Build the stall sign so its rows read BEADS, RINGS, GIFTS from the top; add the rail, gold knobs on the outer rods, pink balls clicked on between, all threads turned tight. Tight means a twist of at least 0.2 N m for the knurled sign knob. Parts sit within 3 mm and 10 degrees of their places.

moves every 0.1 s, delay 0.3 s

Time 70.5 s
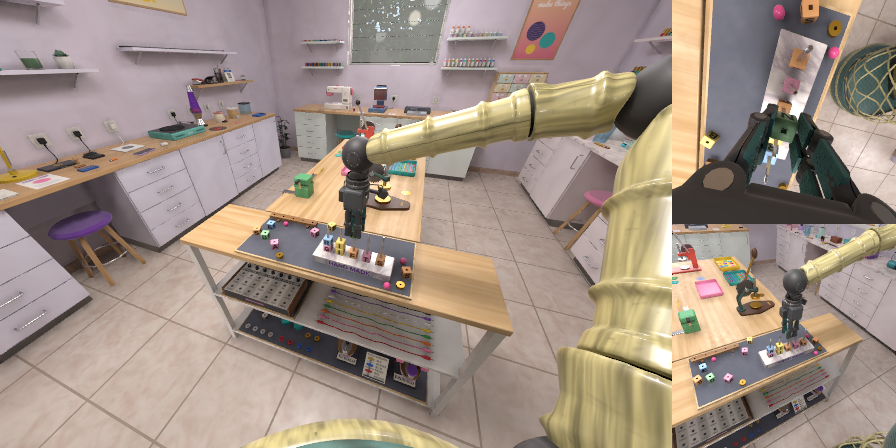C536 R514607389500600500463500407027e614511335 E488536

R500513499
R500506500500500500510
R499502500500500500509
hold
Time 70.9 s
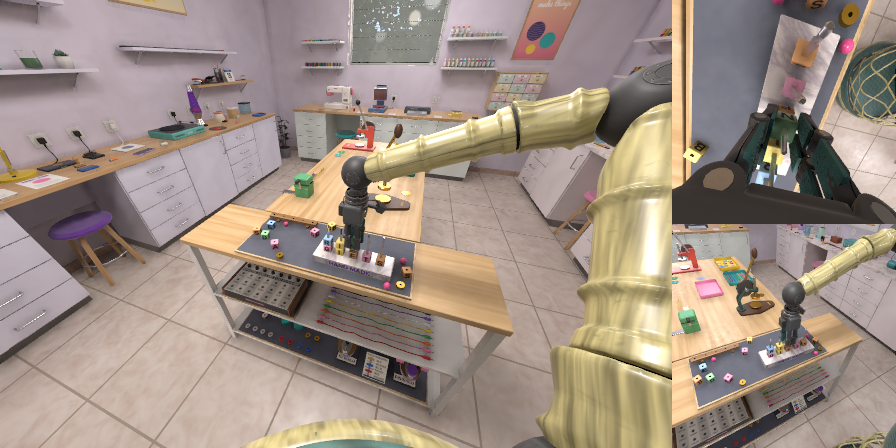C536 R514618389500600500463500407027e612514338 E488536

hold
hold
hold
R500490499500500500504
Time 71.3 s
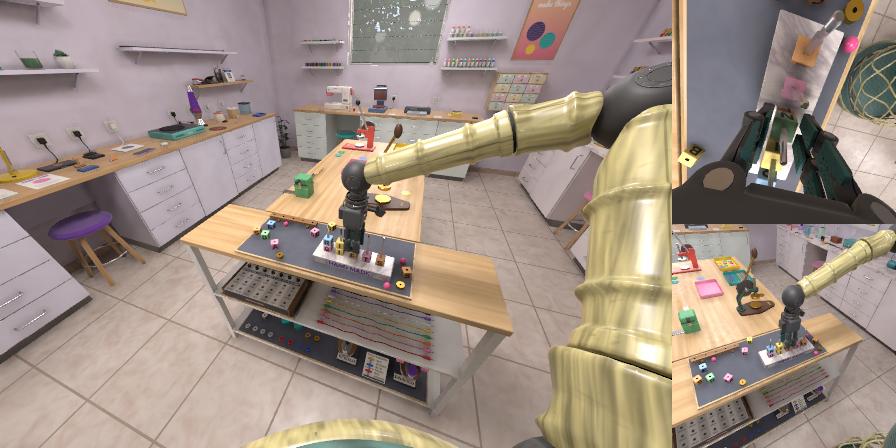C536 R514620389500600500463500407037e612515339 E488536

R500478500
R500465500e505490489
R498459501500501500500e504489489
R489463510500504500500e491487496
R479472521500507500500e476489507
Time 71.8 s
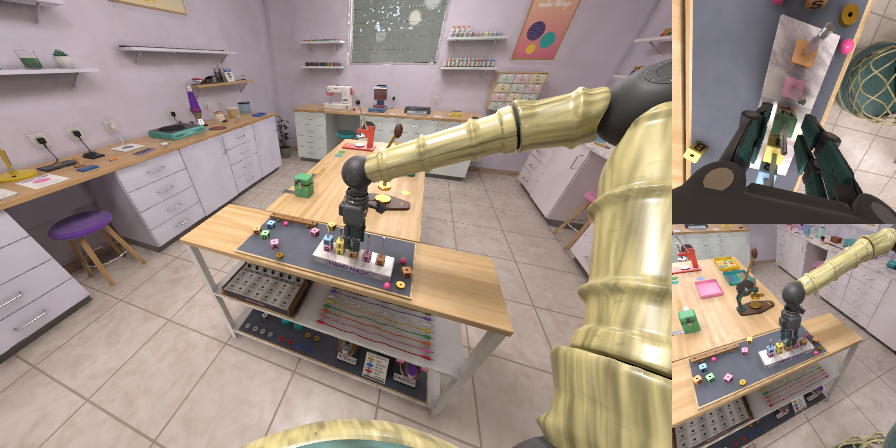C536 R514617389500600500463500407041e613513337 E488536

R470485530499508499500e465493516
R466494535500508500500e459497520
R465501537500508500500e457501522
R466504536500508500500e457505522
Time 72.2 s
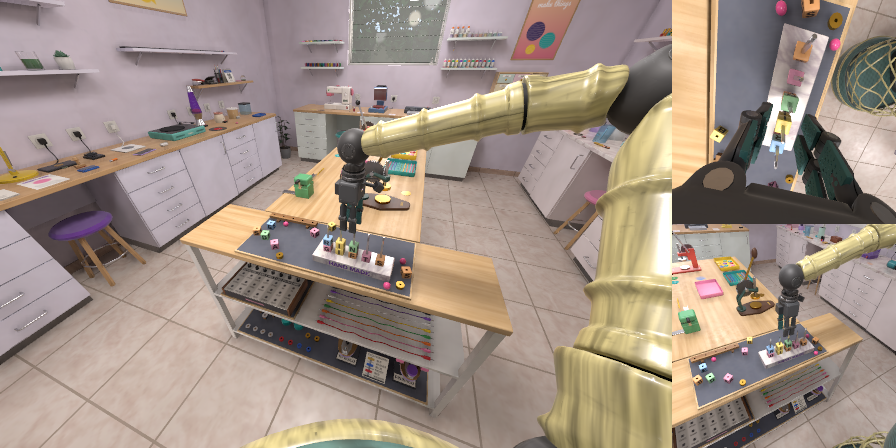C536 R510600394500600500458500409041e609508336 E488536

R465511536501507500500e457509522
R466518534501507500500e459513522
R470526531501507500500e462517521
R474533527501507500500e467520520
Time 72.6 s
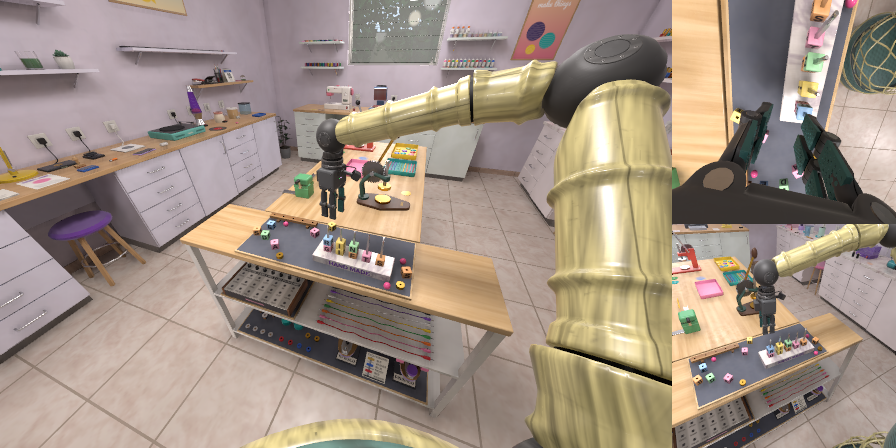C536 R495599409500600499447499415040e591508345 E488536

R482538519501505501500
R488539512501504501500
R495531506501503500500
R498523502
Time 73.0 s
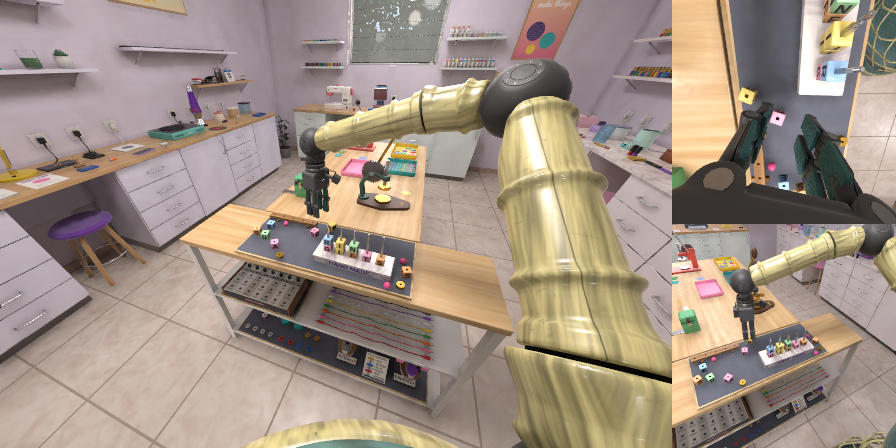C536 R482609422501600499439500421040e574515355 E488536

R499512501
R500505500
hold
hold
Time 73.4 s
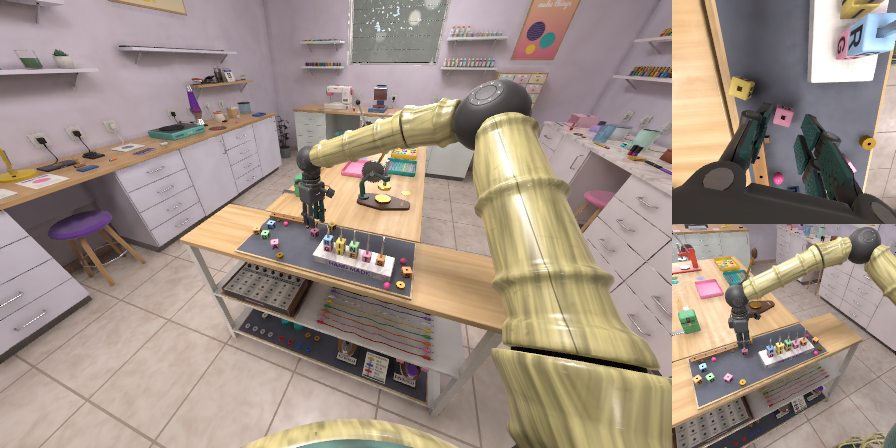C536 R479623426500600499436500424041e568521359 E488536

hold
R501509499e502506503
R501518499500501500500e502511505
R501522500
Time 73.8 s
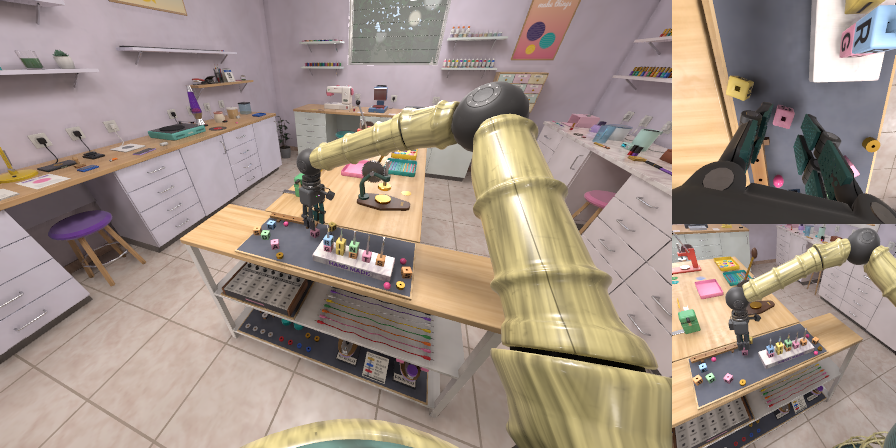C536 R479624426500600500436500423041e568522359 E488536

R500518500
R499512499
R500507499
hold
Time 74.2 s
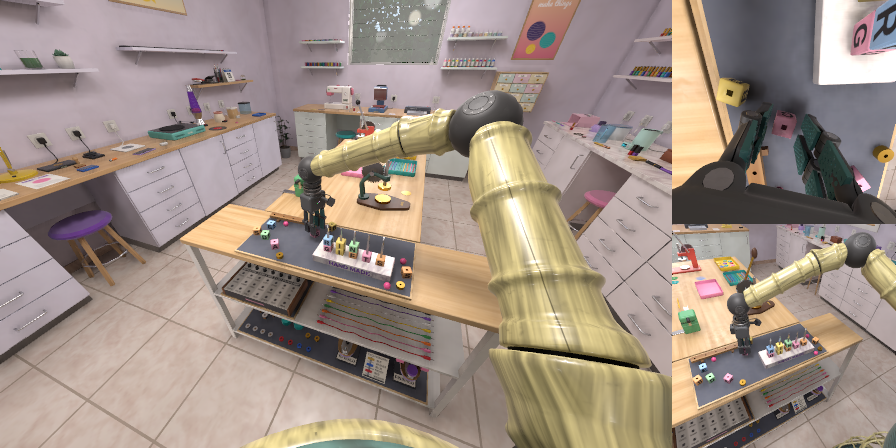C536 R479631426500600500435500424041e568525361 E488536

R500500500
R499499500500500500460
hold
hold
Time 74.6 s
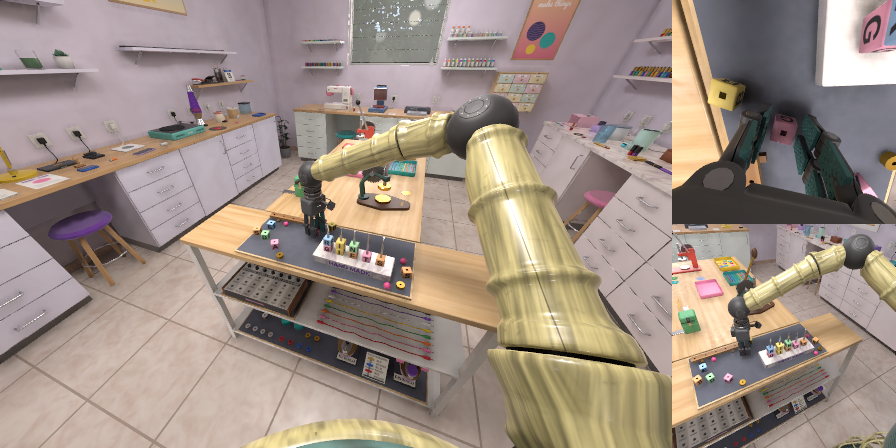C536 R479634426500600500435500424041e567527362 E488536

R500500500
hold
hold
R501489499500499500500
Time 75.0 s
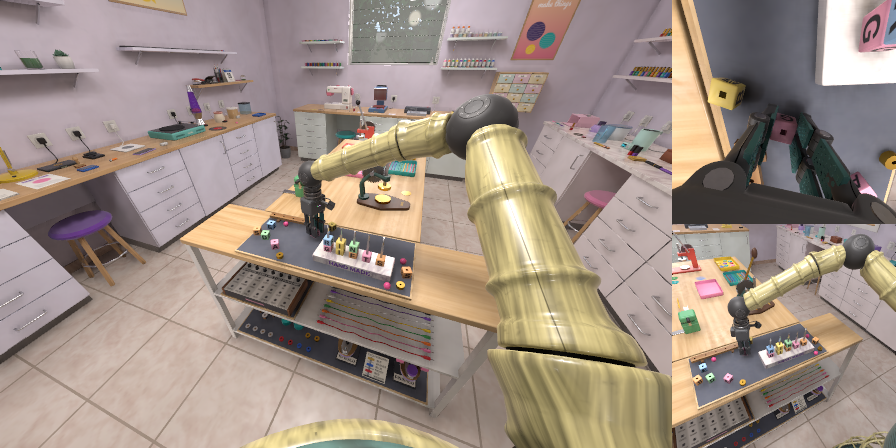C536 R479634426500600500435500424027e567527362 E488536

R502476498
R505461495500498500500e512483490
R509453490500497500500e518479486
R516452485500496500500e525476482
R522455479500495500500e530476480
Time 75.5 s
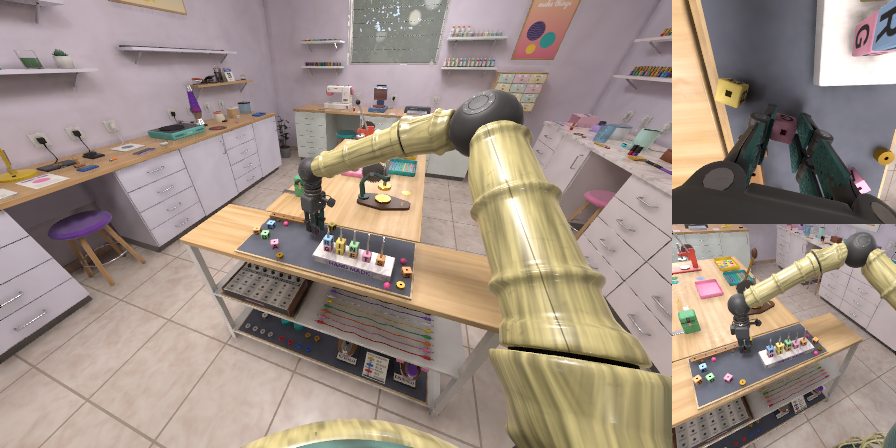C536 R480629426500600500436500423027e568524360 E488536

R527460474499494500500e536478478
R532466470499494500500e539481476
R535474467499493499500e542485475
R537479465499493499500e544490475
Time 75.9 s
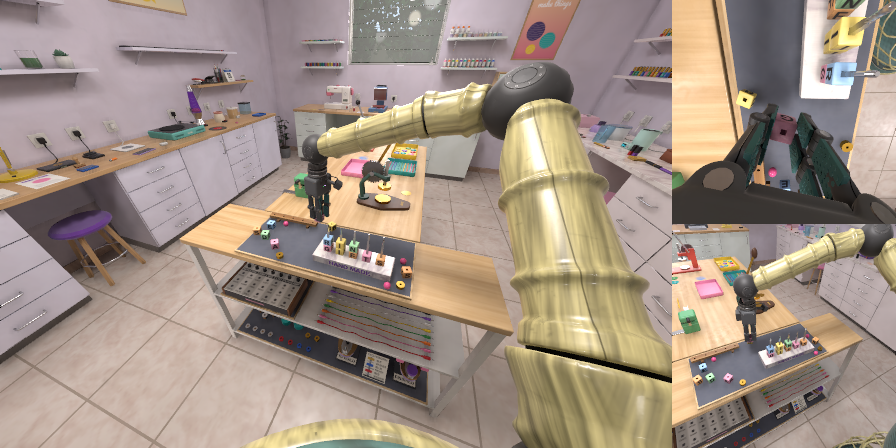C536 R486609420500600501440500420027e579514353 E488536

R539484464499493499500e546493473
R540489463499493500500e546497473
R539493464499492500500e546501473
R535496466499492499500e541504475
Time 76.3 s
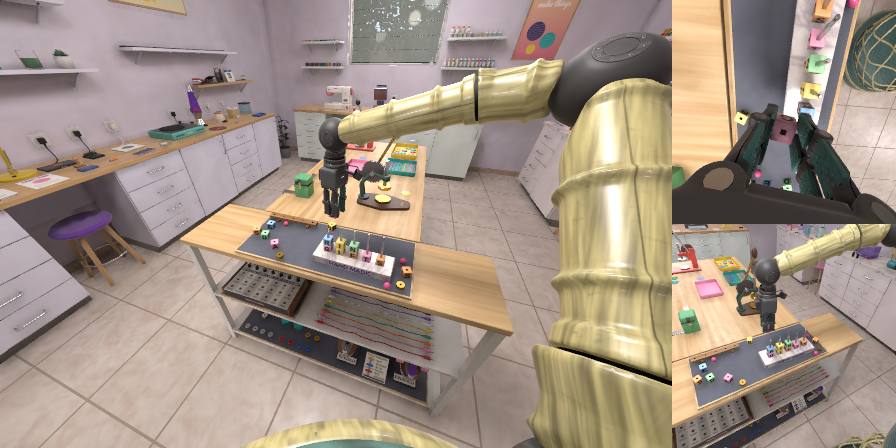C536 R501597406500600501449501414027e597507342 E488536

R527500474499493499500e531506482
R518503483499495499500e520506489
R508504492
R502505497
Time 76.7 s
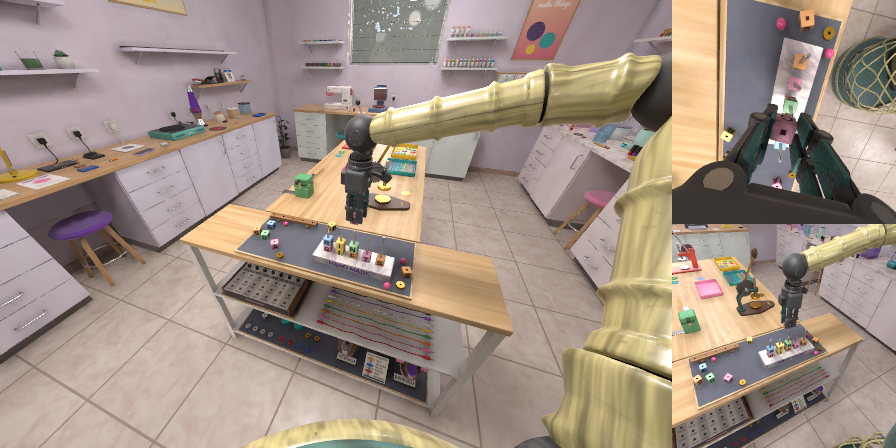C536 R517593390499600501458500409027e617507330 E488536

hold
hold
R500500500
hold
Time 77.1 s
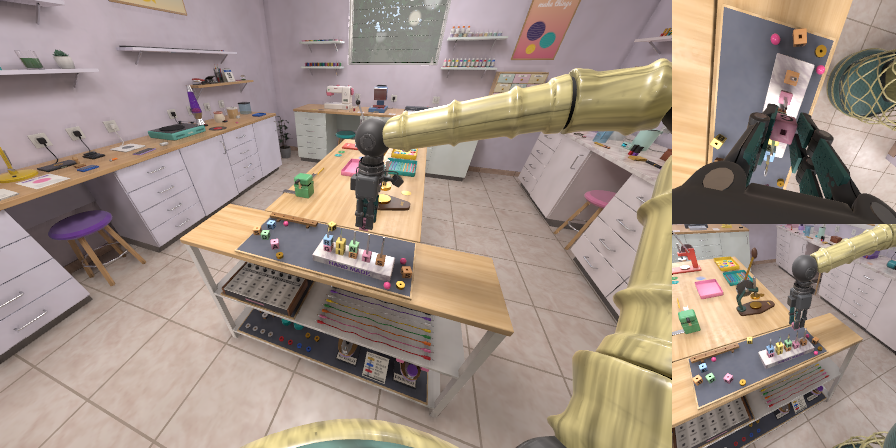C536 R522595386500600500463500407027e622508327 E488536

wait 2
R505504498500499500500
R510509496
R510510496
R506509498
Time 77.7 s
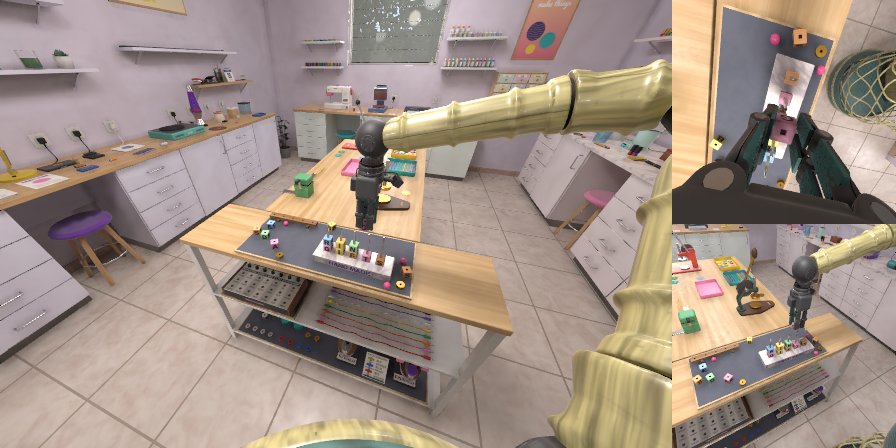C536 R522595386500600500463500407027e622509327 E488536

R501510499
R500512499
R500516500
R500521500e501509507
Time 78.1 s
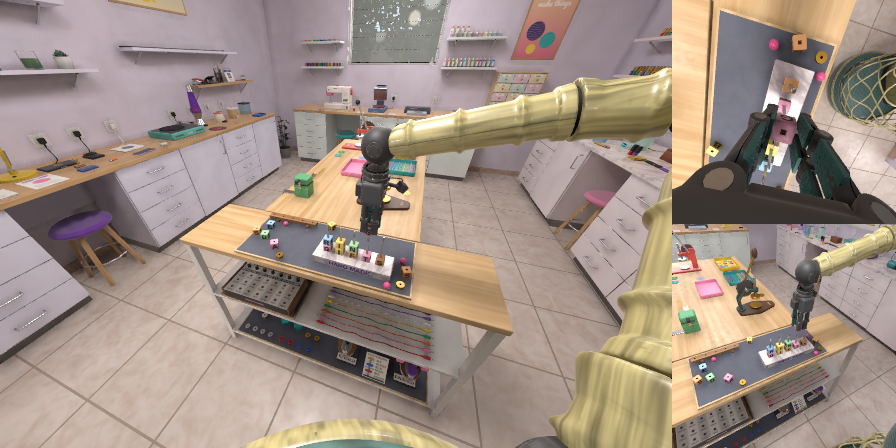C536 R525599385500600500463500407027e625511326 E488536

R499526500e500511509
R500530499e499510509
R500527500e498508508
R500521499e499508507
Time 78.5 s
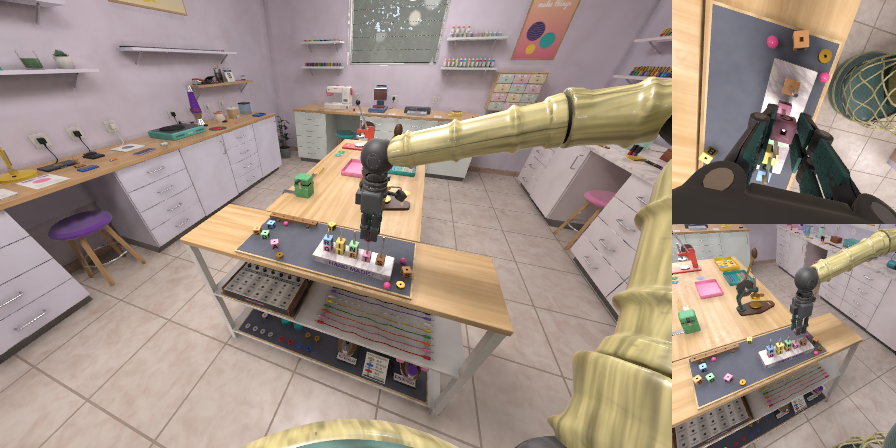C536 R526606385500600500463500407027e625513328 E488536

R499513500e499504504
R499506500500500500510
R499502500500500500509
hold
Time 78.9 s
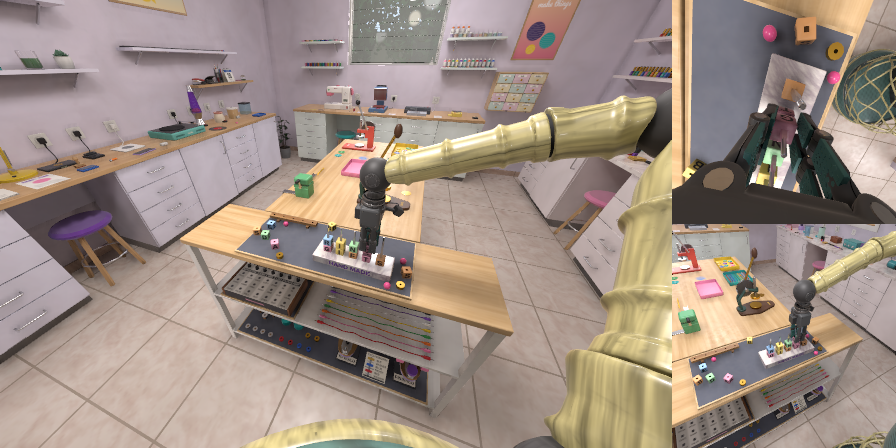C536 R526618384500600500463500407027e624517332 E488536

hold
hold
hold
R500488499500500500504
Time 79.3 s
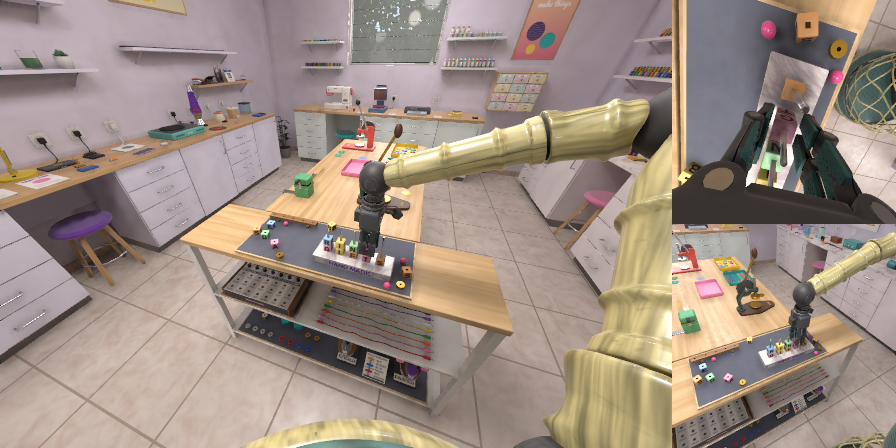C536 R525619384500600500463500407037e624517332 E488536

R500475499
R500461500e505489488
R496454501500499500500e502487488
R481460507500497500500e486485500
R464474514500495500500e468486515
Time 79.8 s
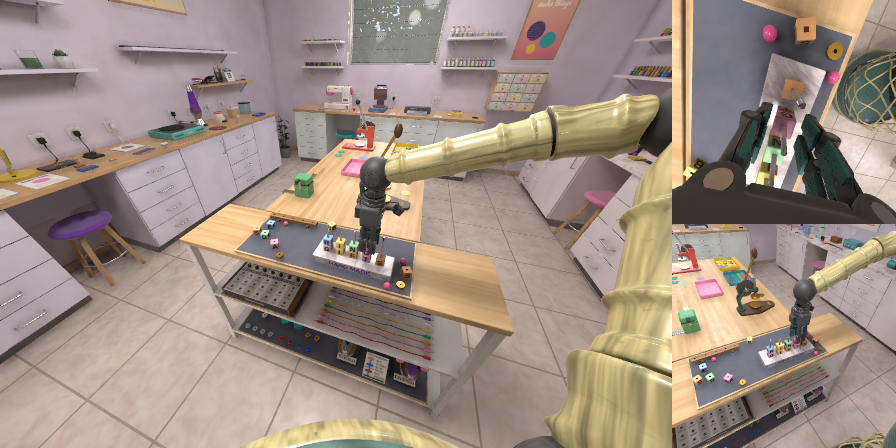C536 R525614384500600500463500407041e624515330 E488536

R452488520500494499500e456489524
R449497522500494499500e452493527
R449501521500495500500e451497527
R449504521500495501500e452501526
